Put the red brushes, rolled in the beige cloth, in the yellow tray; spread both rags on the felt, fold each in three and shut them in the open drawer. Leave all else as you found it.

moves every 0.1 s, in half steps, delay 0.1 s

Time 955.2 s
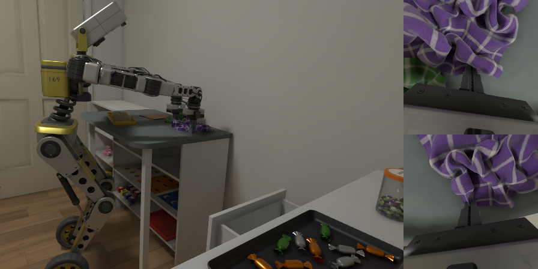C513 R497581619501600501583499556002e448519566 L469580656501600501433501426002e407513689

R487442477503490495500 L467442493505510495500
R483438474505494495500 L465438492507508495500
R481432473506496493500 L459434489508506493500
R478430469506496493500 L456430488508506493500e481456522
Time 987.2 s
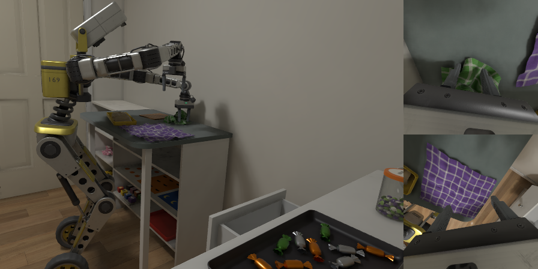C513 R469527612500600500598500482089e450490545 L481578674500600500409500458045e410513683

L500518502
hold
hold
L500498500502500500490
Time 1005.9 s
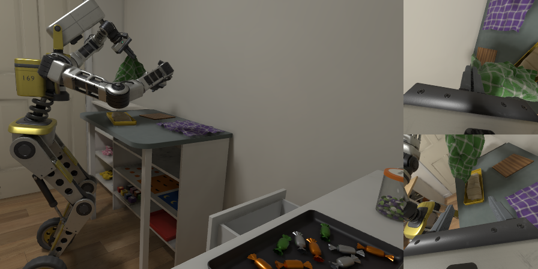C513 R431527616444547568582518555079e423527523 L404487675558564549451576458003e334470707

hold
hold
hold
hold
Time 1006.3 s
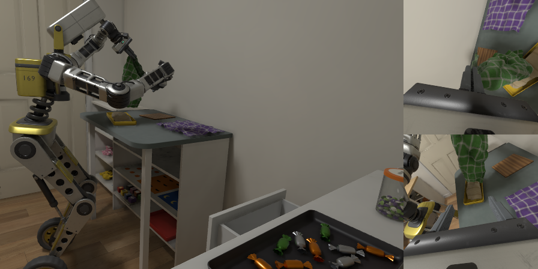C513 R431527616444547568582518555079e424527524 L404487675558564549451577458003e334470707

hold
hold
hold
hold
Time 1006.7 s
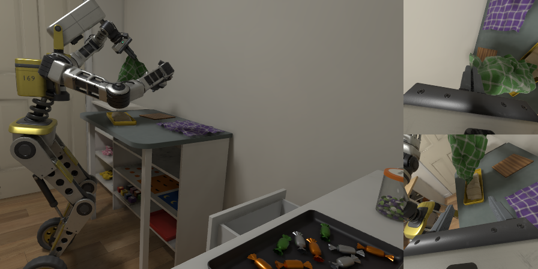C513 R431527616444547568582518555079e424527524 L404487675558564549451577458003e334470707

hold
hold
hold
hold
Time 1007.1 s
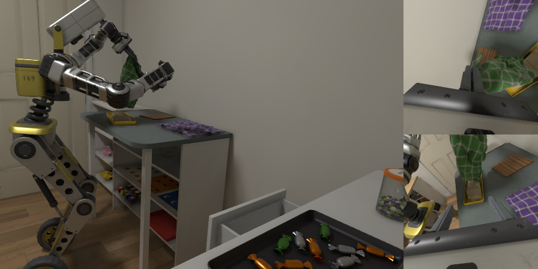C513 R431527616444547568582518555079e424527524 L404487675558564549451577458003e334470707

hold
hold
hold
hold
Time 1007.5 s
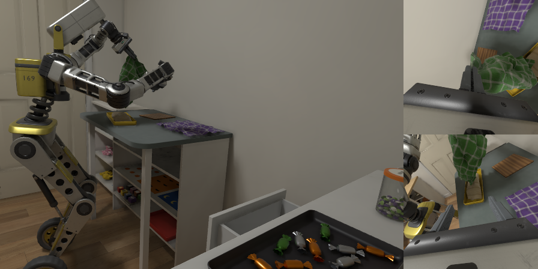C513 R431527616444547568582518555079e424527524 L404487675558564549451577458003e334470707

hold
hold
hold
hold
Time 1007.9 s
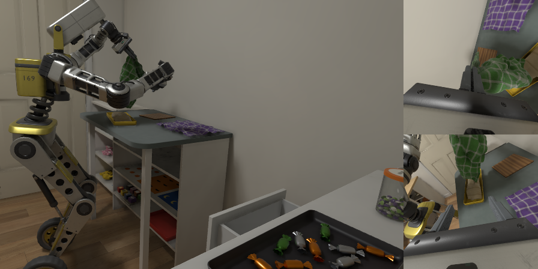C513 R431527616444547568582518555079e424527524 L404487675558564549451577458003e334470707

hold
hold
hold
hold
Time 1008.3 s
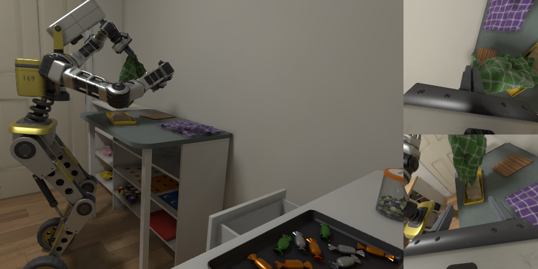C513 R431527616444547568582518555079e424527524 L404487675558564549451577458003e334470707

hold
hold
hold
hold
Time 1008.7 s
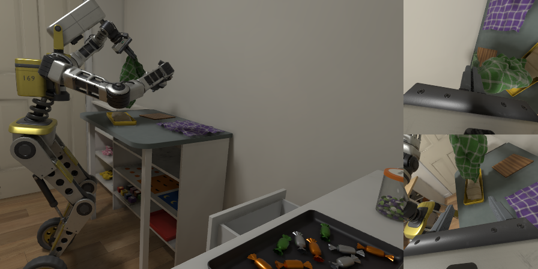C513 R431527616444547568582518555079e424527524 L404487675558564549451577458003e334470707

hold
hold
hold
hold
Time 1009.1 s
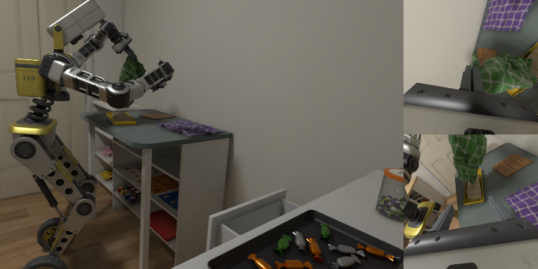C513 R431527616444547568582518555079e424527524 L404487675558564549451577458003e334470707

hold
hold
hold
R501510469491500494500 L516500473494504501500
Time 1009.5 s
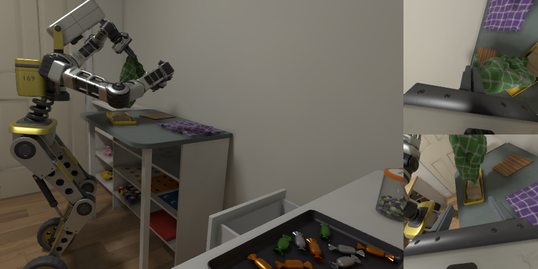C513 R431527616444547568582518555079e424527524 L404487675558564549451577458003e334470707

R501518439485500486496 L530500445490508500500
R503522421481500484500 L538500431487510501500
R503524423479500483494 L537500432486512499500
R500522424479500485500 L539500437486512499500
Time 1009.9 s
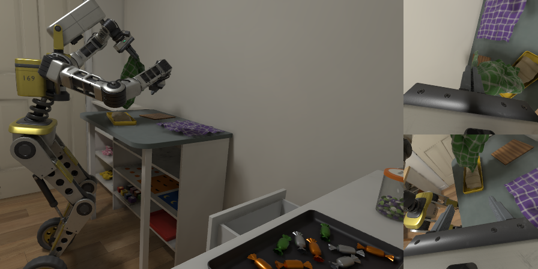C513 R432530606448557564583517553079e422526516 L409487666560568543449574456003e341467703

R500522424479498485500 L539500437486510499500e537484471
R502522425481498484500 L537498432487510501500e536484469
R502522425481498484496 L537498434487512501500e537490469
R502520425479500483500 L537500434485512501500e537494469
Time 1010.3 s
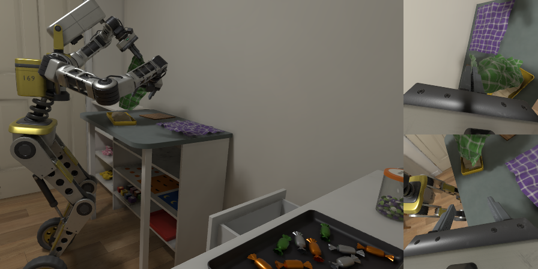C513 R432535588457573553585514551069e419523505 L418487650563572529444568453003e349464697

R504520425479500485500 L537500434486510499500
R508516428484500488500 L536500430486508499500
R513514431488500491495e476482462 L534502428485508501500
R515510434488500491500 L535502426484508500500
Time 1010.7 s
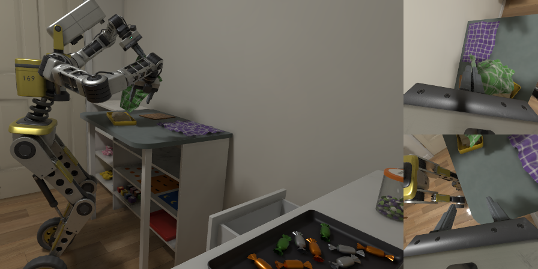C513 R433539572465583543586512549064e413520496 L426487636565574517441563450003e358463690

R516510436488500491497 L535502424484508500500
R516510436490502492500 L535502424484508499500
R516510436490502492497 L533502425486508499500e532500456
R515510434488500491500 L533500425485508501500e530500455
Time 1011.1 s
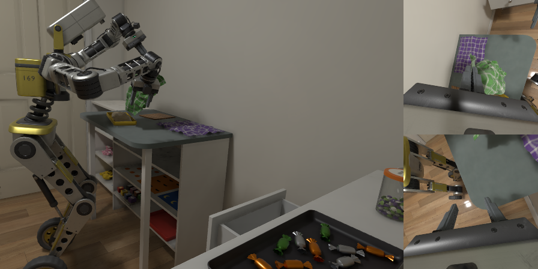C513 R437541558471589536588510547058e408517489 L434488620565576505438557446003e366463681

R515510434488500491497 L533500425484508500500e533504454
R515512434488502491500 L535502424484508500500e533508454
R514510436490502492497 L535502426484506499500
R516510436490502492500 L533502425486506499500
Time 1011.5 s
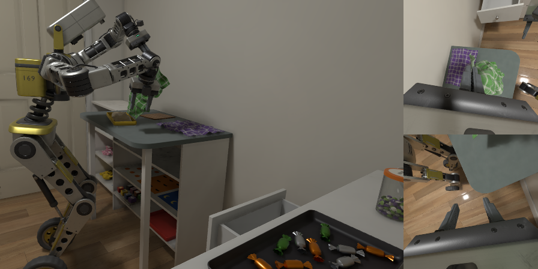C513 R440543544477593528588508546052e403515483 L441488604564576493434550444003e373464671

R516510436488500491500 L533502425485508501500
R517510434488500491500 L535500424484508500500
R516508436490502492495 L535502426484508500500
R521506451491502494500 L535512426484506500500e520516447
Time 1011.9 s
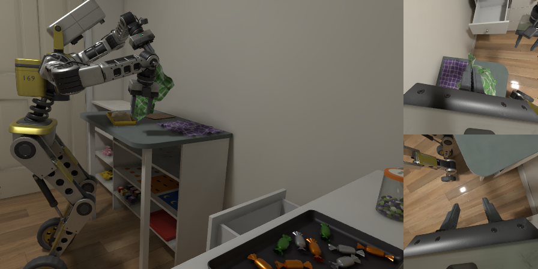C513 R444545530483596521589506545047e398513479 L449488587563575481431544442003e380467660

R528502467493500496500 L536522428485504501500
R532500476495500497500 L538526431485504501500
R532500476495500495496 L538526431484504500500
R530500476495500495500 L538526431484504500500
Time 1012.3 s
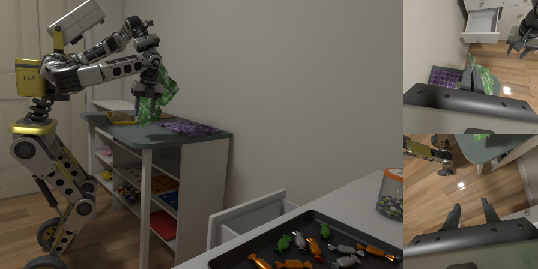C513 R449546523486598516590505544043e397513478 L457493572562573471429537440003e384471648

R529500478495500497500 L535530436485504501500
R523500487497500497500 L518538463493502505500
R517500498 L501546494498498508500
R512500503 L492550510502498511500e508512510
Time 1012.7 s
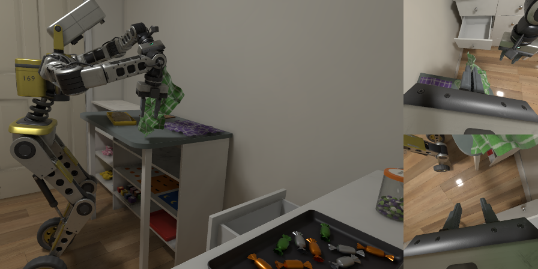C513 R455546519488598513590505544043e400513480 L462499562560572464427531439003e387479637

R513500507 L489552514503498513500e505512513
R518500512500498500500 L480550524505496513500e505510526
R522500519500496500500 L469546538507496514500e503506542
R525500526500496498500 L463542545508498512500
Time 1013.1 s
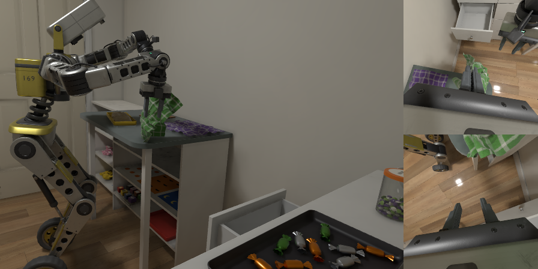C513 R458546521488598513589505545043e402514482 L459511566554578468426526438003e389481641

R525500526500496498500 L461544547508498512500
R525500524500494500500 L461544545508496512500
R525500524500494500500 L463544545510496512500
R525500526500496498500e520488521 L463544545510496512500
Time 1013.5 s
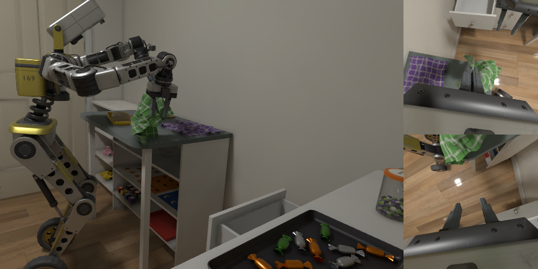C513 R464546526488598513587504548043e408515488 L450520576548584474425523437003e389483652

R523500526500496498500e520486521 L461544545509496514500
R522500531500496498500e523490526 L461548547507498514500
R520504539500496498500 L460552551507498514500
R519502543500496498500 L458554550509498514500e491508541
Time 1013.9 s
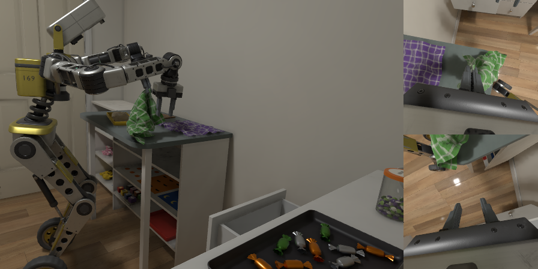C513 R469546532489599513586503551043e413513493 L442530585541589480425520437003e388485660

R519502543498496498500 L458554550509498514500
R519502543 L458554550509498514500
R519502543498496498500 L458554550507498516500
R519502543 L458552550507498516500
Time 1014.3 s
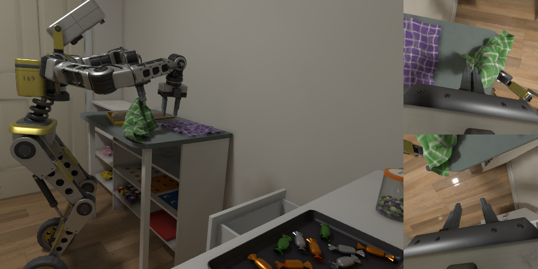C513 R473546542490599512585503553043e418513500 L433542596532594486424516437003e386487669

R519502543498496498500 L458554550509498514500
R519504543 L458554550509496514500e489512532
R517504543500496498497 L458552550507496514500
R510502545498496498500 L461550549505498513500
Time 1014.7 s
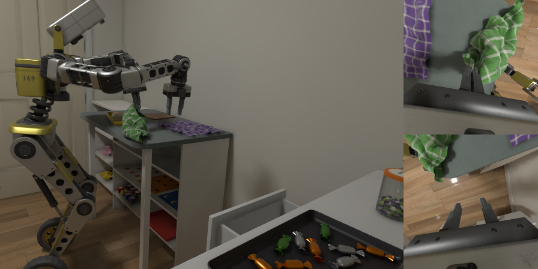C513 R477547551490599511583502555043e422512509 L424553607522597492424512436003e384491676

R502502548497496497500 L461548547505500513500
R497502549498496498500 L463546545505500515500
R498504547498494498500 L464546543505500513500
R498504547498494498500 L463546545505500513500
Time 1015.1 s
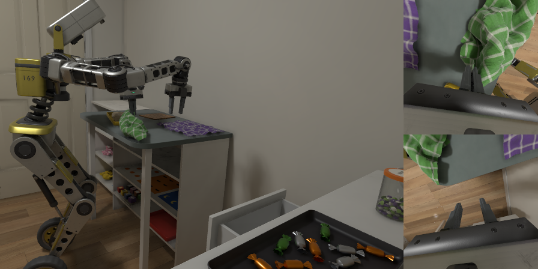C513 R477547561492599509581501558040e424512516 L416563617512599496423506436003e381496683

R497502549497496495500 L461546545505500513500
R497502549497496495500 L463546545505498513500e485516523
R498502545498496498500 L466544542503498513500e482514525
R500502527e504492517 L478526526502500509500
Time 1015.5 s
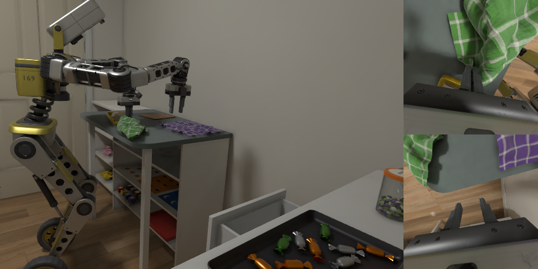C513 R477548571494600507579500561040e426513522 L408573626503600500423502436003e378500689

Re501494504 L492510508
L500500500
hold
hold
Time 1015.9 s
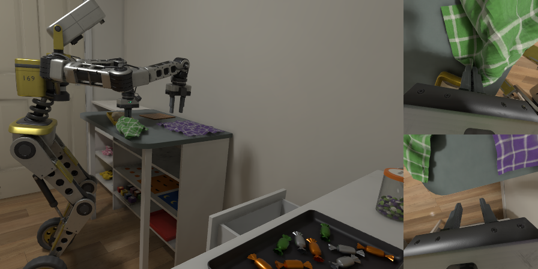C513 R477548573494600507579500561040e427512524 L406576629500600500423500436003e376501691

hold
hold
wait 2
R479498502498500500500 L515504507
R458494503498500498503 L531506515
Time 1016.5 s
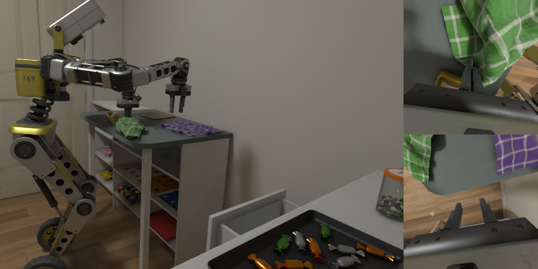C513 R477548573494600507579500561040e427512524 L406576629500600500423500436003e376501691

R450492505498498498500e491500465 L537508518
R452494506e491492467 L535508516500498500518
R454494504498500500500e492490472 L522508511
R456496503e495490478 L509506506500500498532
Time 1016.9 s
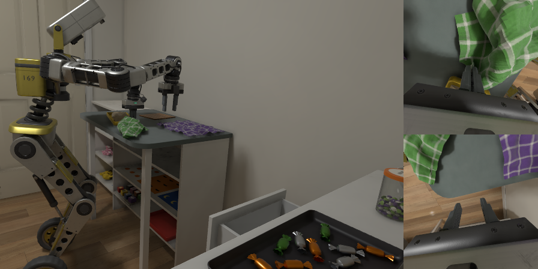C513 R467547574496600506578500562043e425512518 L413577632500600500423500436008e377502691

R458494503498500500500e494490480 L502504502
R460494505498500500500 L502500500500500500500
R460496504498500498500e495492485 L500478502500498500500
R458498505e495486485 L498452502500496500504
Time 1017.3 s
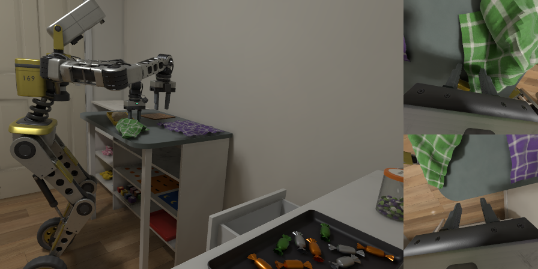C513 R458546575497600504579500562043e424510513 L415578633500600500424500436040e377503691

R458500503498500500500e494488482 L496440501500496500500
R460500504498500500500 L496438499500496500500
R469500503498500500500 L497434495500494500500
R475500503498500500500 L500428490500494500500
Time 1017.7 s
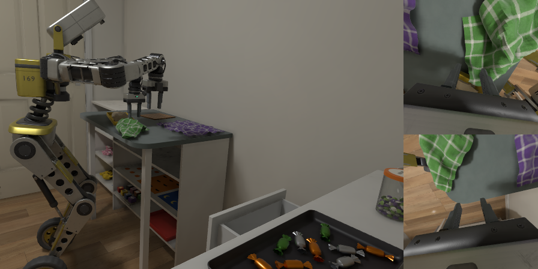C513 R449546576498600503579500562043e423508510 L414567633500600500425500434044e375497692

R477502501496500499500 L501426486500496500500
R477500501 L501426486500496500500e501460486
R479498502498500498500 L501428486500496500500e499458485
R481500502498500498500 L503432486500496500500
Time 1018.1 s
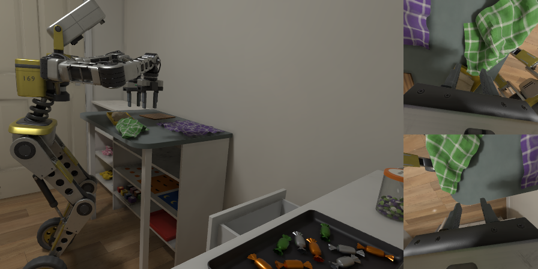C513 R444546576499600501579500562043e422508510 L414551631501600500428500431044e374490691

R487502501 L502458490
L500484498
hold
hold
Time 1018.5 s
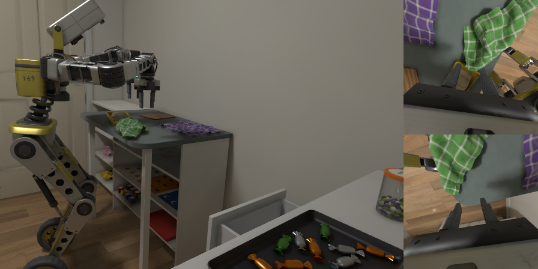C513 R441546577500600500579500562043e422508509 L414542629501600500429500429044e374485689

hold
L500502500
hold
L502502500
L502502500
hold
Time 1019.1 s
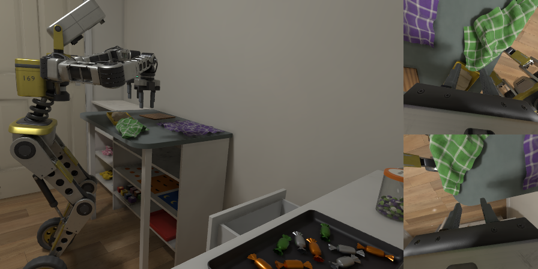C513 R441546577500600500579500562043e422508509 L414542629501600500429500429044e374485689

hold
hold
R496502499500514500500 L502506498500508500500
R494506499500526500500 L507510497500516502500
R494510499500532500500 L509512496500520502500
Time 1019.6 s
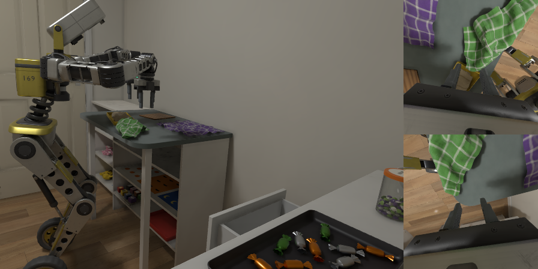C513 R441546576500600500583500556043e422508509 L415543629501600500426500432044e374486689

R495510497500532500500 L509512496500522500500
R493510496500532500500 L509514496500522498500
R493510496500532500500 L509514498500520500500
R492510498500532500500 L509512498500520500500
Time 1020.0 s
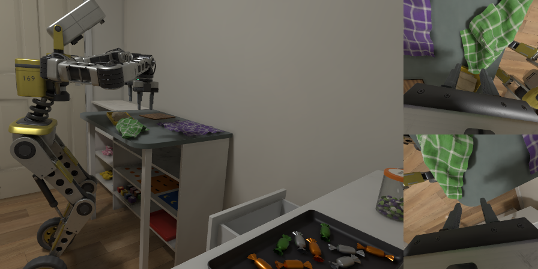C513 R440548576500600500593500535043e422509508 L417546628500600500417500445044e376488688

R494508499500532500500 L509512498500522500500
R495508497500532500500 L509512496500522500500
R493508496500532500497 L509514496500520500497
R493510496500532500497 L509512496500520500500
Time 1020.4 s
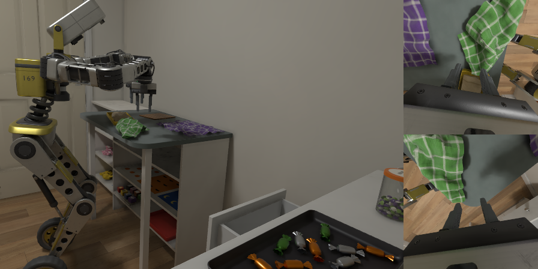C513 R438550575500600500599500515043e421510507 L418548627500600500410500457044e378490687

R492510498500532500500 L509512498500522500500e506502493
R492510498500532500500 L509514498500522500500
R495508497500530500500 L509514496500520500500
R495508497500530500500 L507514495500520500500
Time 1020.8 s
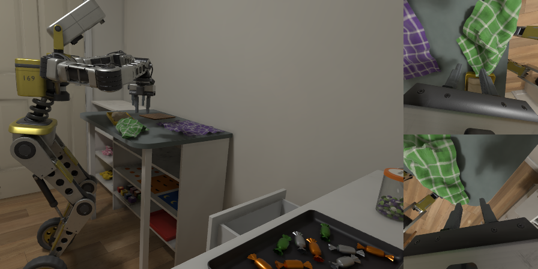C513 R437552575501600500599499488040e421511506 L420551627500600500404500473041e379491686

R493508496500532500500 L509512496500520500500
R492510498500532500500 L509512498500522500500
R494510499500532500500 L509512498500522500500
R494510499500532500500 L509512498500520500500
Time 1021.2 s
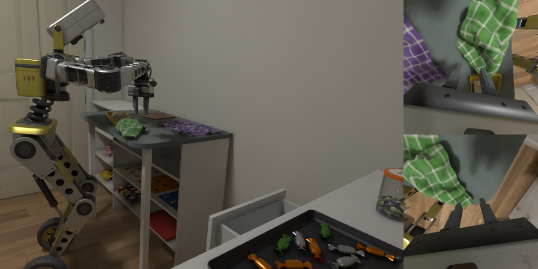C513 R435554574501600500594499465040e420512505 L422554626499600500401499489041e380494684

R493508496500532500500 L509512496500520500500
R493512496500532500500e497500495 L507514495500520500500
R492514498500532500500e497496493 L507516497500520500500
R492516498500534500500e497502495 L506518499500520500500
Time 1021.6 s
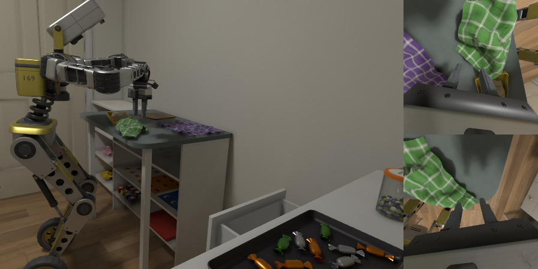C513 R434556574501600500583499444040e420513504 L424557625499600500400499504041e382496683

R493516496500534500500 L508516500500520500500
R493516496500534500500 L509514498500520498500
R495516497500534500500 L507516497500520500500
R494516499500534500500 L507516497500520500500
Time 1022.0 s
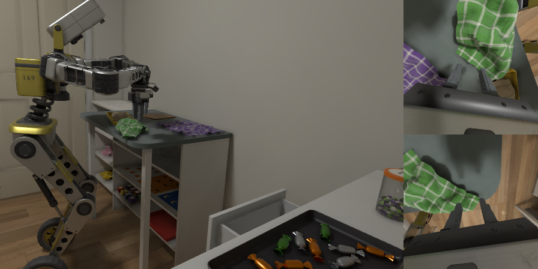C513 R432559573501600499568499427040e419514503 L425560625500600500401500517041e382498682

R492516498500534500500 L509516498500520500500
R492516498500534500500 L509516498500520500500
R492516498502534500500 L507516497500520500500
R493516496502532500500 L507516497500520500500
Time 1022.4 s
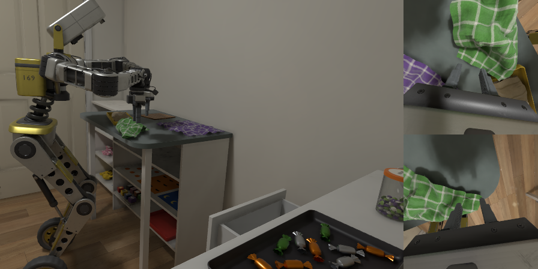C513 R431563573501600499548499412040e418516502 L427563624499600500405499531041e383500681

R493516496500532500500 L507516497500518500500
R495516497500534500500 L509516498500518500500
R494516499500534500500 L507516497498520500500e503504495
R492516498500534500500 L507516497498520500500
